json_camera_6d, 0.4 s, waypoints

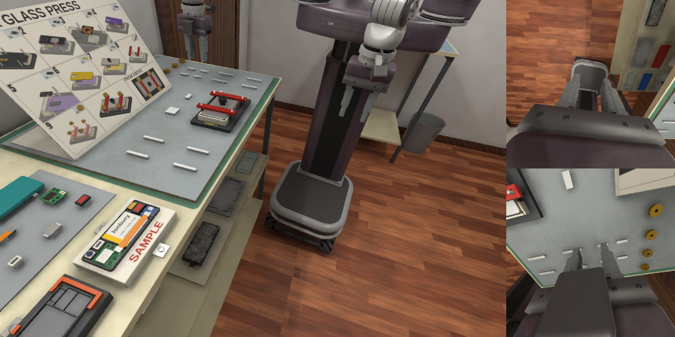R -189 -381 851, -6 74 67, -94 -26 21, 38. L 247 -137 617, -6 73 69, -90 -34 28, 40. Base. Camera 1253, 6 -73 -68
{"right": {"position": [-0.189, -0.381, 0.851], "rotation": [-0.329, 0.617, -0.715, -0.943, -0.262, 0.207], "gripper": 0.038}, "left": {"position": [0.247, -0.137, 0.617], "rotation": [-0.432, 0.601, -0.673, -0.900, -0.336, 0.278], "gripper": 0.040}, "base": [0.000, 0.000, 0.000]}

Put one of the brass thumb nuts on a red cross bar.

{"right": {"position": [-0.308, -0.458, 0.935], "rotation": [-0.276, 0.640, -0.717, -0.959, -0.237, 0.157], "gripper": 0.038}, "left": {"position": [0.247, -0.137, 0.617], "rotation": [-0.432, 0.602, -0.672, -0.900, -0.336, 0.278], "gripper": 0.040}, "base": [0.000, 0.000, 0.000]}
